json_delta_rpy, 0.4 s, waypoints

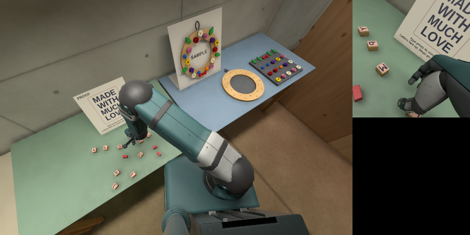R 349 420 67, -21 11 -97, 83 55 -12, 21, tips 15 22 124, 15 73 125, 6 43 74. Base. Camera 5 168 945, 48 -4 -87, -8 -100 0

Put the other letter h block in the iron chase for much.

{"arm": {"position": {"x": -98.8, "y": 52.5, "z": 0.2}, "rotation": {"roll": 2.7, "pitch": 6.0, "yaw": 1.9}, "thumb": {"thumb_x": 0.1, "thumb_y": -0.2, "thumb_z": 0.0}, "index": {"index_x": 0.0, "index_y": 0.5, "index_z": 0.0}, "middle": {"middle_x": 0.0, "middle_y": 0.1, "middle_z": 0.2}}}
